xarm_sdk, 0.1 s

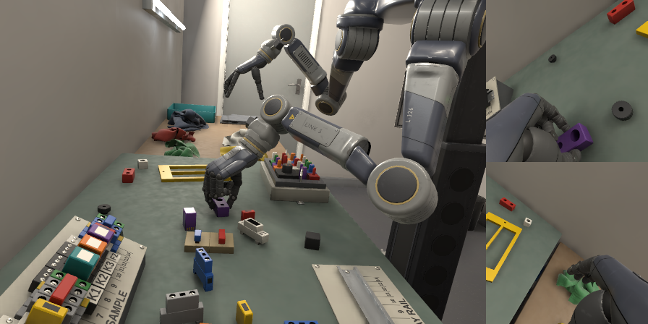R 381 -370 1075, 0 0 -100, 100 0 0, 96, tips 15 -12 123, 21 106 124, 4 106 125, -13 107 122, -28 104 102. L 450 97 872, 0 0 -100, -97 -23 0, 11, tips 15 -29 125, 15 -67 125, 6 -43 73, -10 -40 65, -21 -39 59. Base. Camera 470 817 1179, -8 -96 -28, -99 6 8
right.set_servo_cartesian([381.2, -370.4, 1074.9, -179.9, -0.1, 90.0])
right.set_gripper_position(850)
right.move_thumb(15.0, -12.0, 123.1)
right.move_index(21.1, 105.6, 124.2)
right.move_middle(4.0, 106.3, 125.3)
right.move_ring(-12.5, 106.7, 121.6)
right.move_little(-28.2, 104.4, 102.2)
left.set_servo_cartesian([450.2, 96.8, 872.1, -179.9, 0.2, -76.4])
left.set_gripper_position(101)
left.move_thumb(15.1, -28.6, 124.7)
left.move_index(15.3, -66.7, 125.4)
left.move_middle(6.4, -43.2, 73.2)
left.move_ring(-9.7, -40.3, 65.4)
left.move_little(-21.2, -39.3, 59.3)
base.move(0.0, 0.0, 0.0)

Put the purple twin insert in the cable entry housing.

right.set_servo_cartesian([381.1, -370.6, 1074.9, -179.8, -0.2, 90.0])
left.set_servo_cartesian([449.4, 96.0, 894.6, -179.9, 0.1, -76.7])
left.set_gripper_position(0)
left.move_thumb(17.0, -50.1, 117.8)
left.move_index(18.2, -46.1, 118.6)
left.move_middle(6.4, -43.2, 70.7)
left.move_ring(-9.7, -40.3, 62.8)
left.move_little(-20.6, -39.3, 56.7)
base.move(0.1, -0.1, 0.0)
